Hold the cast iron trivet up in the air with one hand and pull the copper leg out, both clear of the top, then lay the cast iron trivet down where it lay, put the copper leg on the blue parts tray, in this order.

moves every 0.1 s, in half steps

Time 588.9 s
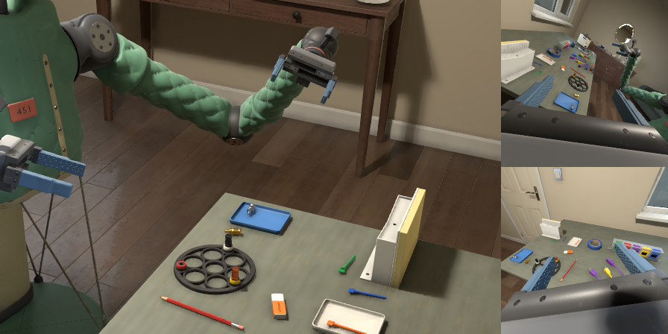C528 R439652512596527496503476403110e307734505 L533668651472514405407471524110e499749777

R499498501 L499498501500500500496
R505506512498498504500 L496498493502502496500
R519522526498496513496 L491500478500506489489
R532540544496494520500 L486500464502510482500
R543556556495492527497 L482502451504512475481
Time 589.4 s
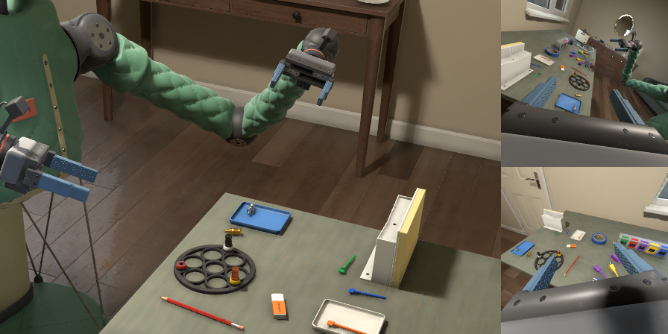C528 R444659519593538499509475404103e308731503 L531668645468519407406480528091e502748773

R548564564494490532500e549464474 L480502443506514471500
R548564567493490534497e570474476 L479504441507514469492
R549566572493490534500e586484481 L479504441506514468500
R549566572494490535496e597490487 L479502441506514468492
R549564569494490535500e605496493 L480504440504514469500
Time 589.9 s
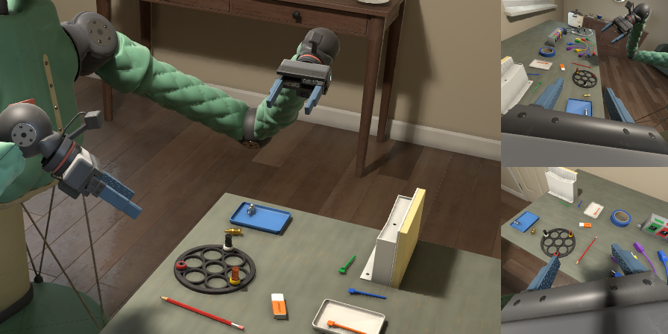C528 R458678537576565503525475407096e326724498 L525670628464534413409506541075e512742759

R549564569494488535497e613498499 L480502440506516468493
R549566569493490534500e613506505 L480504440506516468500
R545562567494490532496 L481502441504514469492
R547562569493490534500 L480502440504514469500
R547560566493490534496e599482510 L481502441506514468492
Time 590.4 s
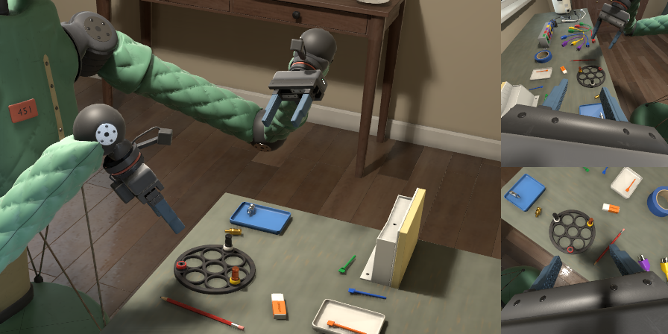C528 R471695553554584505540479411089e355723499 L521672613463547420419527553060e520735742

R548562570493490534500e588444498 L480504440506514468500
R545560567494490532500e575422491 L480502440506514468493
R540552558494490529500e572440499 L480502440506514468500
R532542547496492525500e568448506 L481502441506514471495
R521528532499496517500e544462503 L484502447505512473500
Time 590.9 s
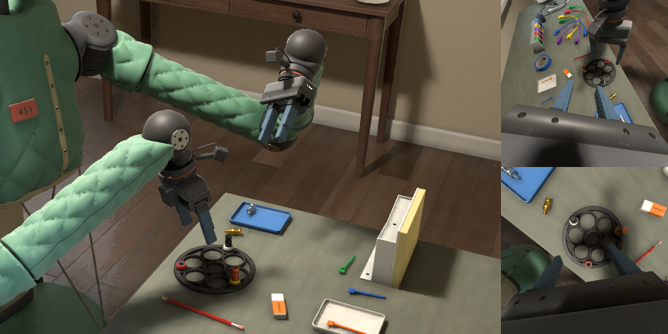C528 R483711569527596503553488416085e376707498 L516673596468561428439545565040e526726726

R508510514500498506497 L486500456504510478500
L488498473502508485500
hold
hold
hold
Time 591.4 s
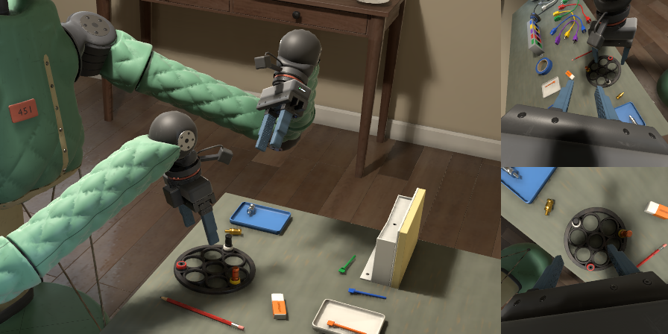C528 R484712571525597503554489416082e378705498 L514674590472566431448550569040e527722719

hold
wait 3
R497494500 L497494500
L496494501
hold
hold
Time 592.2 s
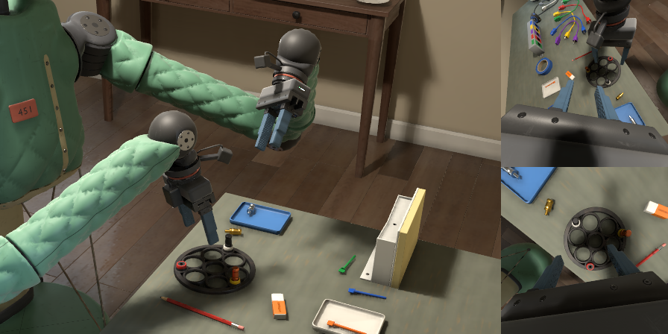C528 R484712571525597503554489416082e378704498 L514674590472566431448550569040e527722719

hold
R498510507500498508500e511484500
R497524511498496518500e520464498
R497536514495492527500e531458501
R498544515494490529500e538462506
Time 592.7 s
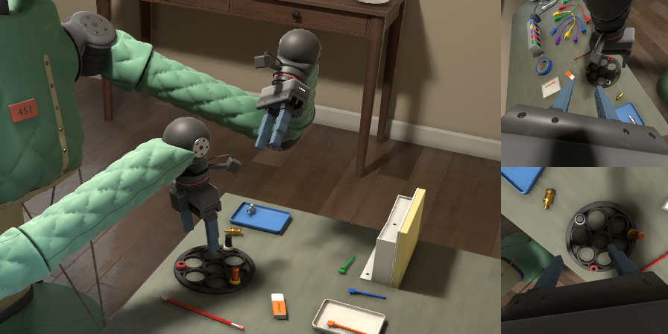C528 R484717572513599502557494418082e381698498 L514674589472566431448550569040e527722719

R498548513496492525500e532466506
R498546507498496515500e518474502
R498534504498498507500e510490502
R497524503e506504503
Re503510503
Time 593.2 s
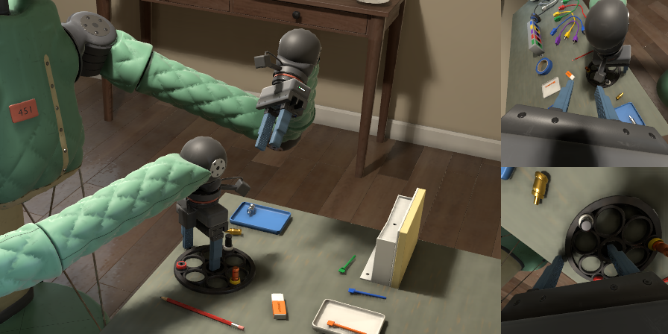C528 R483729574499600500561501421082e385692498 L514674590472566431448550569040e527722719

hold
R499498501
R499498501500500500460
R500498500500500500460
R500498500500500500460
R499498501500500500460 L499496501
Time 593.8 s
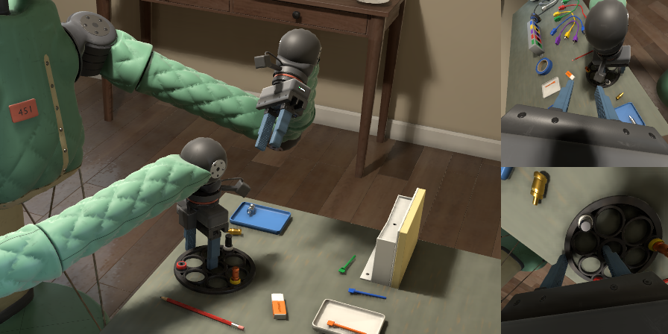C528 R484729574499600500561500421066e385692498 L514674590472566431448550569040e527722719

R497498503500500500490
R499498501500500500490
R499498501500500500490
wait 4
R499480501500500497500
R497464500497498494500
R499456499495496486500
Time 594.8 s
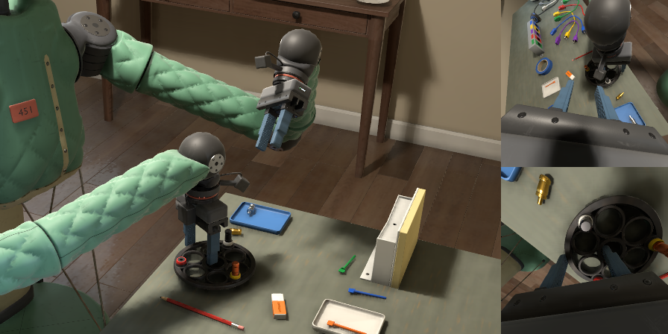C528 R484725574502600500562499421066e385691498 L514674589472566431448550569040e527722719

R499456499491492478500 L494496500
R499462496488490473500 L486498485
R499466493487488468500 L477502469500500497500
R497466494489488464500 L471504456
R497466494489488464500 L468506450500500497500e492510450
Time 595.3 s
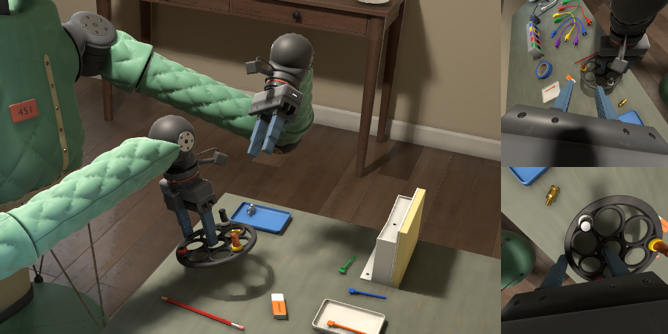C528 R484717573529595492566474429066e377688495 L510675582473567431449551569040e527722714

R499468496487488465500 L467506452
R499466499487488465500 L465506450500500497500
R497466500489488467500 L467504452
R497468497489488467500 L467504452499500499500
R499474499491490473500 L469506455499500499500
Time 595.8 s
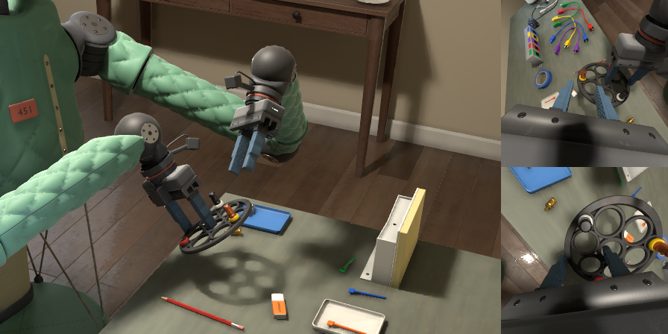C528 R484710572555583488562450440066e366688492 L501677570474567431450552569040e525722701

R500478500492494480500 L473504462500500497500
R500486503495498488500 L484500479
hold
L500496503
hold
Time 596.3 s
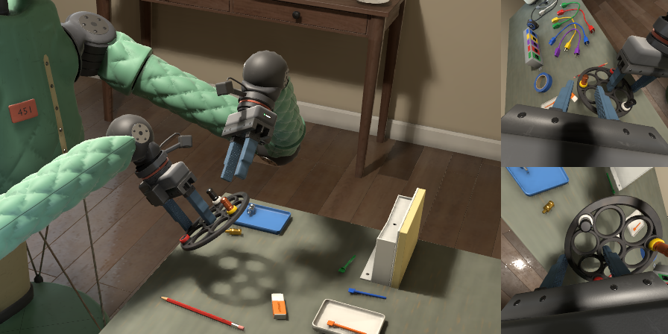C528 R484708571562577487559443443066e363689491 L498678564474568431450552570040e525721697

R499492501 L497500500
L495510491499502501500
L491524478498504504500
L488530473500504506500e481532477
L487532471
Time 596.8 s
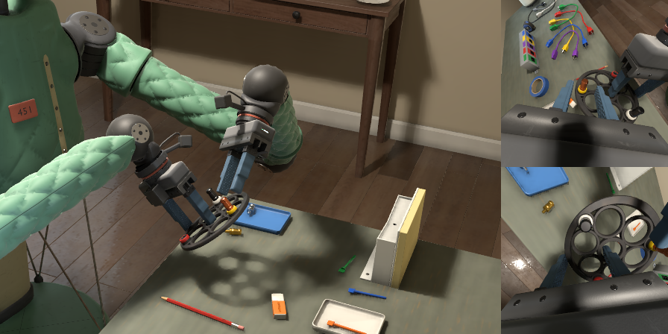C528 R484708571562577487559443443066e363689491 L496682560471567431451551570040e523725694

R497494503 L488526473499502501500
L488520478
L493510490
hold
R500494503
L500496503500500500460
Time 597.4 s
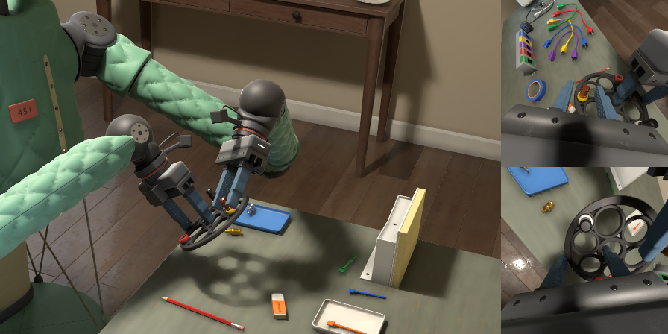C528 R484708571562577487559443443066e363689491 L494687555470566431451551571040e521728691

hold
hold
hold
hold
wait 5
L501496504
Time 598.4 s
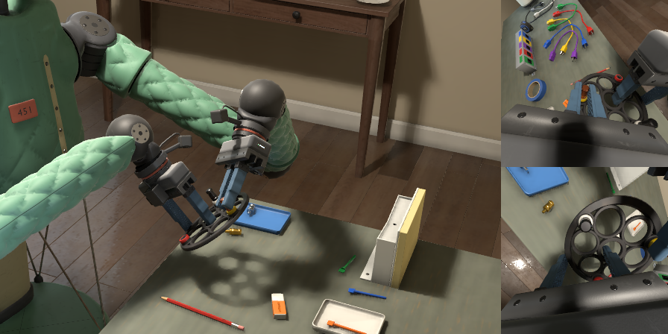C528 R484708571562577487559443443066e363689491 L494687555470566431451551571012e521727691

hold
hold
hold
L496492504497500497500
L491486505496500496500
L488482508495502494500
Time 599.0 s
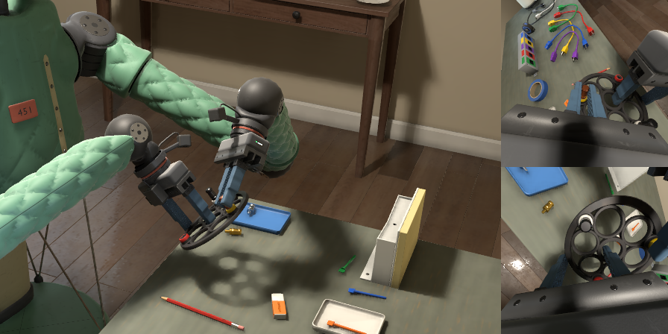C528 R483708571563576486558442444066e363689491 L494686555471566430452553570012e521727691

L487480509496502496500
L488472514497502497500
L495466521
L510466532
L521470538
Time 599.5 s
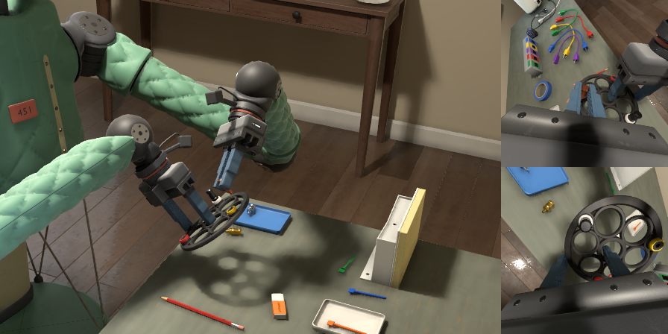C528 R484708571562577487559443443066e363689491 L494679560472565430454555569012e523724693

L516482526500500500500
L505492512
hold
hold
R498498504501502504500 L510498526506500497500e502500511
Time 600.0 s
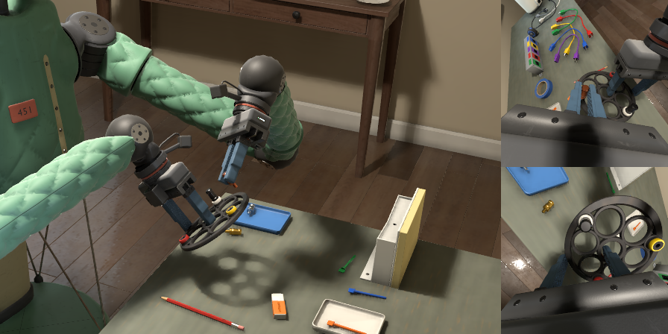C528 R483708571562578487559443443066e363689491 L495678562472566430454555570012e524723695

R500504506504504510500 L525504553512500495500e508496533
R501510507505508517500 L536520578519500491500
R501516507506510524500e536492507 L541542590527500488500
R500520506507510529500 L540560588532500487500
R498522504510512532500 L537574582536500486500
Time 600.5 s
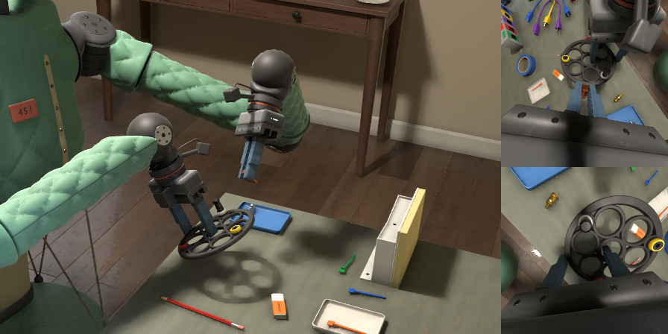C528 R484714572542590489565462434066e370687492 L505689583480582446459543581012e528719711

R498522507510512532500 L533580578537500485500
R498520507509512530500 L532578576537500485500e513470561
R498518507509512530500 L533578578537498485500e518450570
R498516507509512527500 L534572575535498485500e520434572
R498516507509510527500 L530564568530500486500e512450554
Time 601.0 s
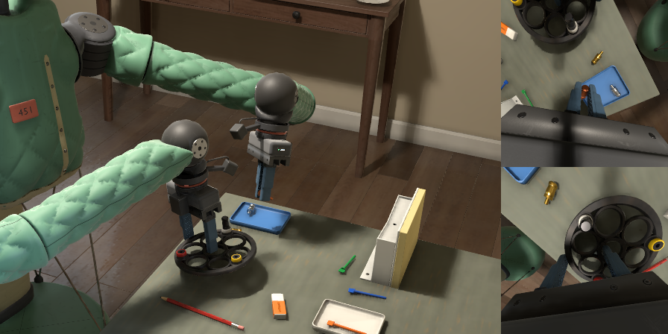C528 R483721574512599497564490424066e381688496 L515711603493597477462519591012e532708729

R500516506507508523500 L522546553523500490500e506466533
R498522504504506516500 L510524529514500495500e505478517
R499526501501504510500 L504506510e503490503
R499522501501502504500 Le500502494
R499514501 L497496500
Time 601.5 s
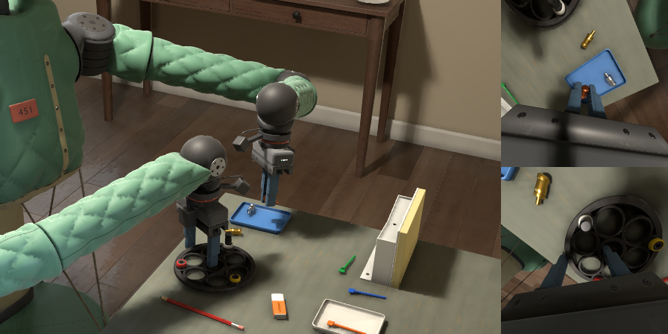C528 R484729574499600501561501421066e385692498 L517716609496599485463513592012e533702735

hold
R499498501499500499517
hold
R500498500500500500500
hold
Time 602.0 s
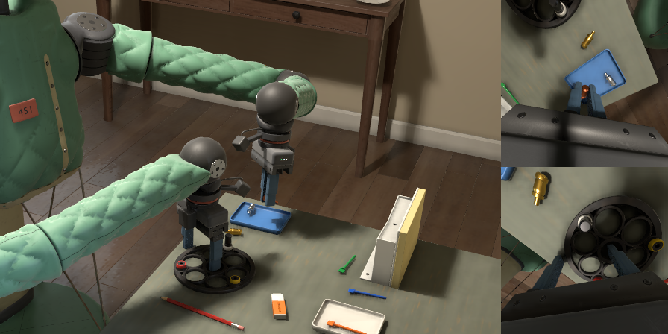C528 R484729574500600500561500421082e385692498 L517716609496599485463513592012e533702735

hold
hold
hold
R497498500
L496496498
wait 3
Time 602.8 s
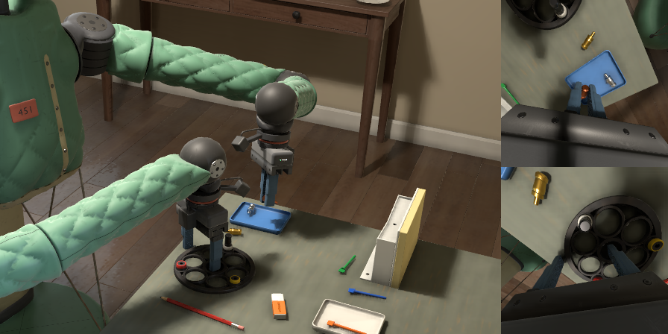C528 R484729574500600500561500421083e385692498 L517716608496599485463513592012e533702734

R497474500501500499500 L499508501506500497500e502498493
R493450498504500496500 L498520504512500495500e505484487
R488438492509500486500 L497526506516500494500e508468485
R481440488517502477500 L497528506517500492500e509460483
R477440483521502473500 L496528504514500492500e507468480
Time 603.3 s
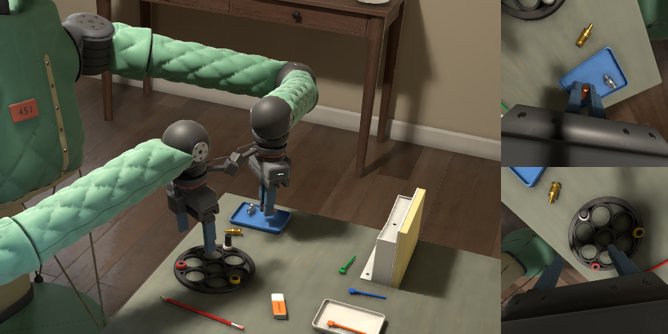C528 R481716572512599509561500421083e378689495 L517723609501600497464503593012e535695732

R477442483521500473500 L497526503512500495500e504484483
R478440485522500471500 L499520501e502496490
R479442486522500471500 L499512501
R479446486520500474500 L499506501
R482452489517500477500
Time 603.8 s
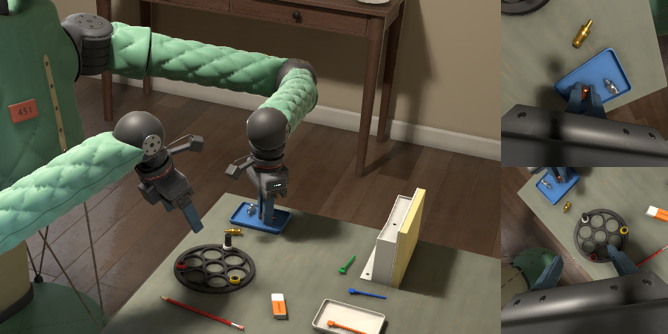C528 R475702568537589527561499420083e356691490 L517728609503600501464500593012e535693732

R489470494
R496488498504500496500 L500498503
hold
R500498503500500500500
hold
L499498501
